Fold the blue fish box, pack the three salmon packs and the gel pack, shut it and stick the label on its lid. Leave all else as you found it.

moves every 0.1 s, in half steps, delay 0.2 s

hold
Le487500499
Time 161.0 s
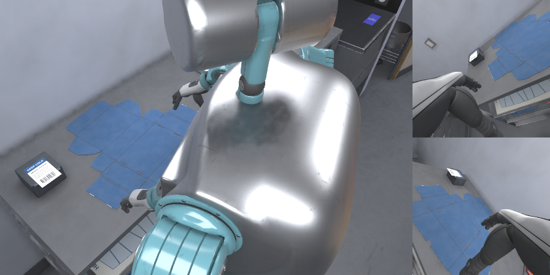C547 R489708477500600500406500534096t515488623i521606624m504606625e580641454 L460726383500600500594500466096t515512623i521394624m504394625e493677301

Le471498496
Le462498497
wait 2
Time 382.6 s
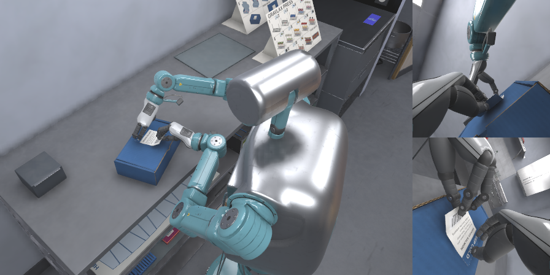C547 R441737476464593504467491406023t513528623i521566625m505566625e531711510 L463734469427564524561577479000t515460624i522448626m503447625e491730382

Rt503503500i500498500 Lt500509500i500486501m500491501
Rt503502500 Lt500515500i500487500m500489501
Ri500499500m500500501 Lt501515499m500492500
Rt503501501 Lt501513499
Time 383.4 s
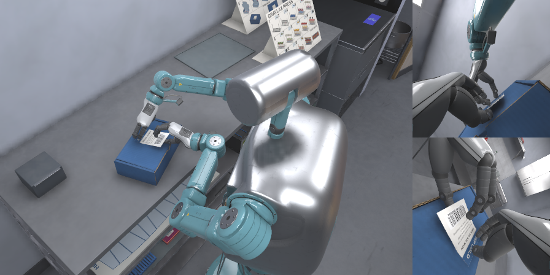C547 R441737476464593504468491406018t513531623i521564625m505565625e531711510 L462735469427564524561577480027t516476623i522434626m504434625e491730382

L500500500498500490500t499500501e488490503
Ri500502501m500501500 L500500500496500489500t500498501
Rt503497501 L503500500494500488500t500496501e493492505
L504500498496500486500t500495501
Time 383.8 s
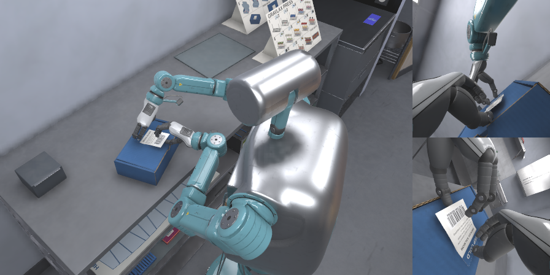C547 R441737476464593504468491406019t512531623i521563625m505566625e531711510 L463734469430567524564574479030t515479623i521434625m504434625e490729383

L506500499496500486500
L507500498496500489500t500497500
L510498498498500493500
Rt503496501 L511498496
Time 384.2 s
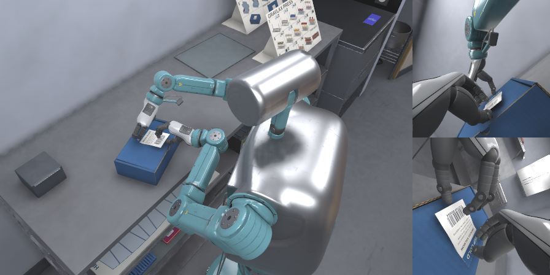C547 R441737476463593504468491406019t512531623i520563625m505567625e531711510 L465734468436573522570568477026t515475624i521434625m504434625e489728384

L510500498
hold
hold
Rt503497501
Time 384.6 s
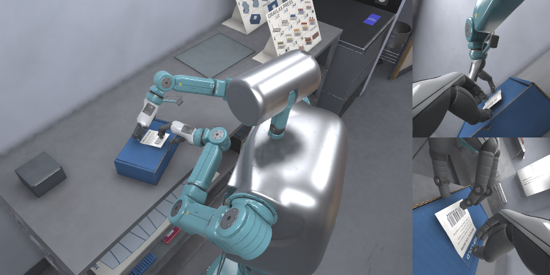C547 R441737476463593504468491406020t512530623i520563625m505567625e531711510 L468734467439576521572564476024t515473624i521434625m504434625e490728384

Rt503498501
hold
hold
L496502502
L495502503
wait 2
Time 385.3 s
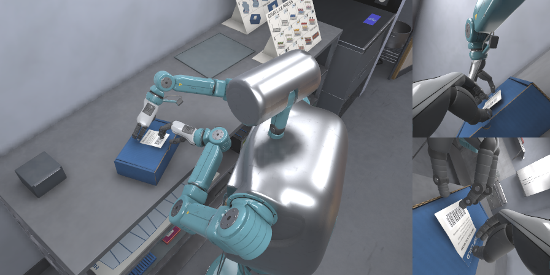C547 R441737476463593503468491406020t512530623i520563625m505567625e531711510 L468734467439576521572565476024t515473624i521434625m504434625e490728384

hold
L509488489
L516474477
Rt503497501 L503458461
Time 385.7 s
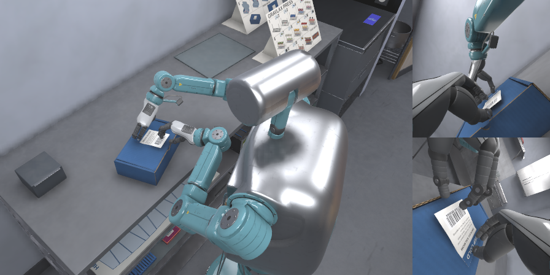C547 R441737476463593503468491406020t512530623i520563625m505567625e531711510 L468734467439576521572565476024t515473624i521434625m504434625e490728384

R499520502 L481450447e464496471
R499506502 L460454435500504503500e445492451
R503492500 L447466429502508504500e437494429
R519490495 L437480429502512507500e456512408
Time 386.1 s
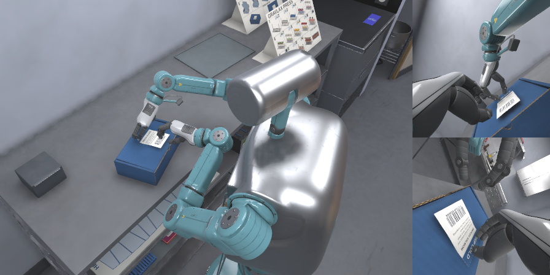C547 R441737476464593503468491406020t512530623i520563625m505567625e531711510 L467724458439576521572565475024t515473624i521434625m504434625e487728380

R536494490t501498501 L433490431504514508500e474522392
R529510493 L431496429504514511500
R510520498 L430496428504514511500
R500518500 L428498430505516509500
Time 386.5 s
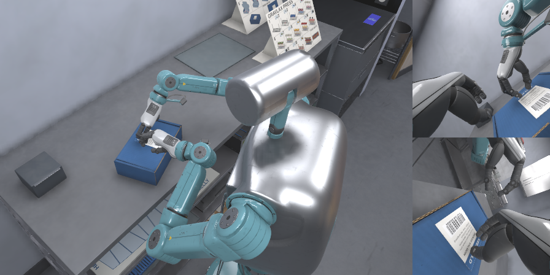C547 R446736475464593504468491406024t515527624i521565626m505567625e534711512 L453720443438572529566569470024t515473624i521434625m504434625e477730361

R497514500 L429496432505516509500
R497504500 L435498440504514508500
R500496500t502500500 L448498450504512508500
R518494494 L470498471
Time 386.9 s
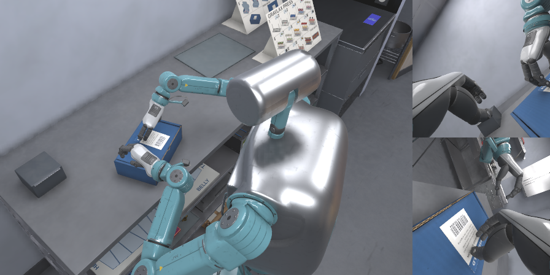C547 R447737475464593504467491406024t514527624i521566626m505567625e535711512 L440719430436567538558574466024t515473624i521434625m504434625e470726334

R534496489 L490500490
R529510493
R510520498
R498516499
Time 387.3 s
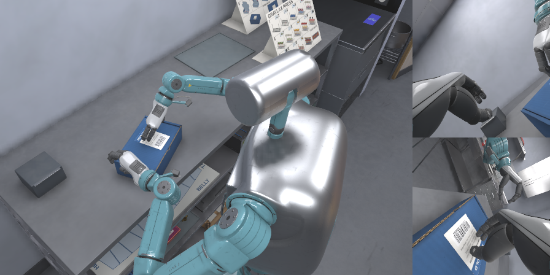C547 R451737473464593504468491406024t516528624i521566626m505567625e538712514 L433718423436564542553577464024t515473624i521434625m504434625e469722322

R497514500
R497504500
R501494498t501500501
R518492494
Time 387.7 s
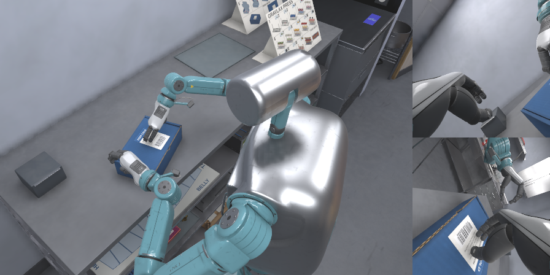C547 R452737473464593504467492406024t514527624i521566626m505567625e539712514 L433718423436564542553577464024t515473624i521434625m504434625e469722322

R534496489
R528510491
R510522498
R500518500
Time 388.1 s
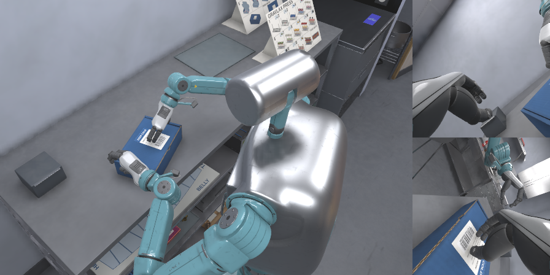C547 R456736472464593504468491406024t515527625i521566626m505567625e542712515 L433718423436564542553577464024t515473624i521434625m504434625e469722322

R497514500t501500500
R497504500
R500496500t502499500
R516494493
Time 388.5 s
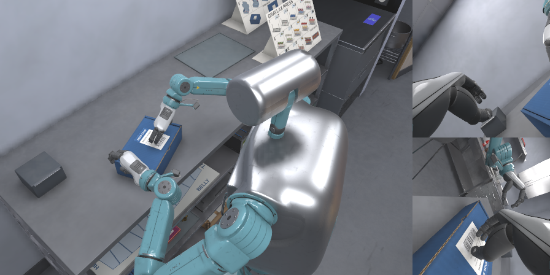C547 R457737471464593504467492406023t514528624i521566626m505567625e544713516 L433718423436564542553577464024t515473624i521434625m504434625e469722322

R533496488
R528508491
R510520498
R500518500
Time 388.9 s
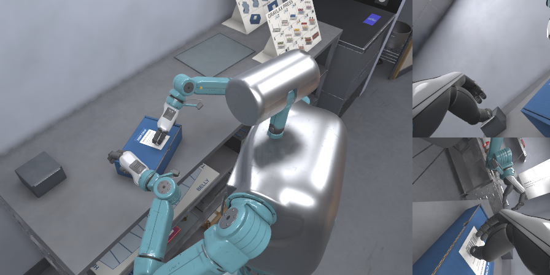C547 R461737470465593504468491406024t515527624i521566626m505567625e546713517 L433718423436564542553577464024t515473624i521434625m504434625e469722322

R497514500
R497504500
R497490503
R502462514497498500500
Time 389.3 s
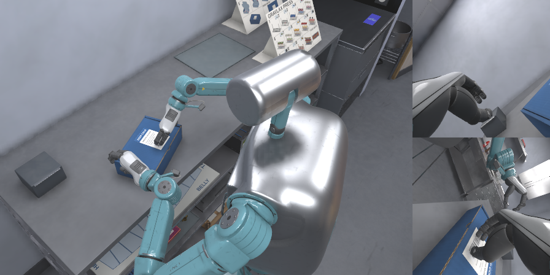C547 R462738469464593504467492406024t514527624i521566626m505567625e548713517 L433718423436564542553577464024t515473624i521434625m504434625e469722322

R509438533497498503500
R521446563497498507500
R530462591496496512500
R533472603494496513500e571480524
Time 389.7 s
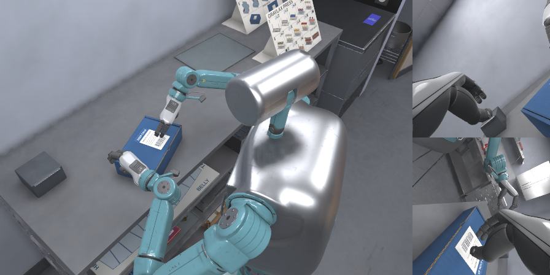C547 R463730473464593503468490406024t515527624i521566626m505567625e548710519 L433718423436564542554577464024t515473624i521434625m504434625e469722322

R534476604494496513500
R534478604496494515500
R533476603496494515500
R530478593494496513500
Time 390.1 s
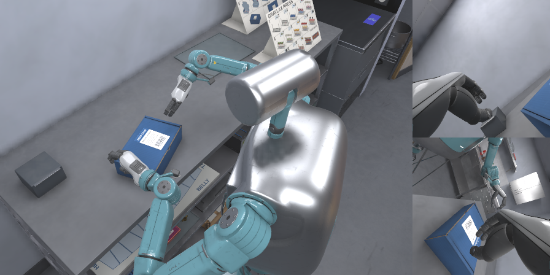C547 R470723496454589497473483405024t515527624i521566626m505567625e562704524 L433718423436564542553577464024t515473624i521434625m504434625e469722322

R524482576496498512500
R515490543
R504498514
hold
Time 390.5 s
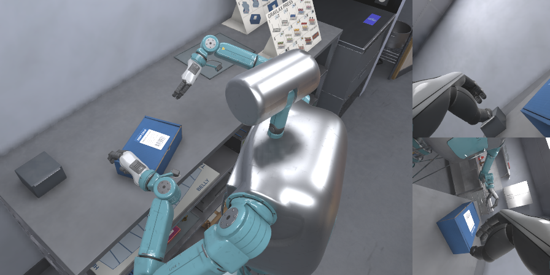C547 R476718513446584493478477405024t515527624i521566626m505567625e570700526 L433718423436564542553577464024t515473624i521434625m504434625e469722322

hold
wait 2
R500500500
L503500500
hold
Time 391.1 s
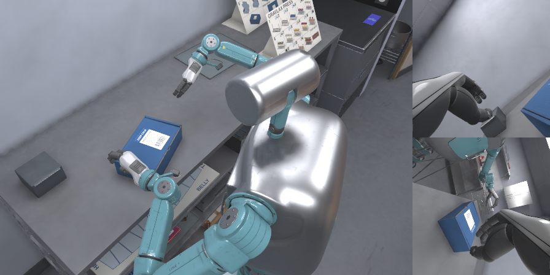C547 R476718515446584493478477405024t515527624i521566626m505567625e570700526 L433718423436564542553577464024t515473624i521434625m504434625e469722322

hold
hold
hold
hold
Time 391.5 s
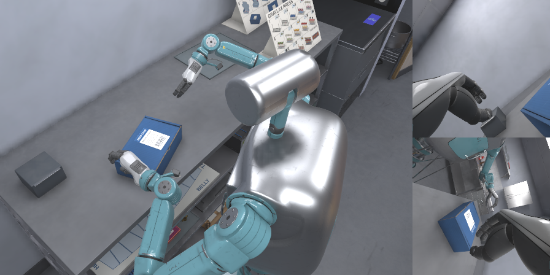C547 R476718515446584493478477405024t515527624i521566626m505567625e570700526 L433718423436564542553577464024t515473624i521434625m504434625e469722322

hold
hold
hold
hold
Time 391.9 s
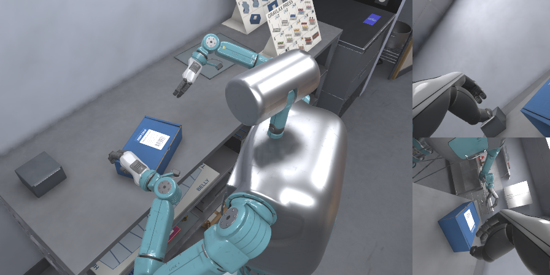C547 R476718515446584493478477405024t515527624i521566626m505567625e570700526 L433718423436564542554577464024t515473624i521434625m504434625e469722322

hold
hold
hold
hold
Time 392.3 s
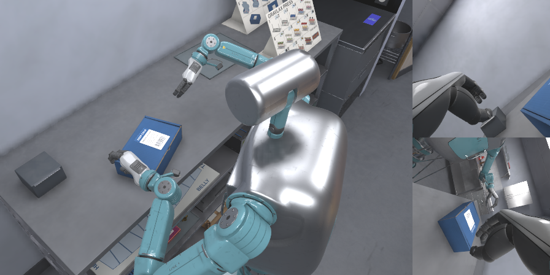C547 R476718515446584493478477405024t515527624i521566626m505567625e570700526 L433718423436564542554577464024t515473624i521434625m504434625e469722322

done
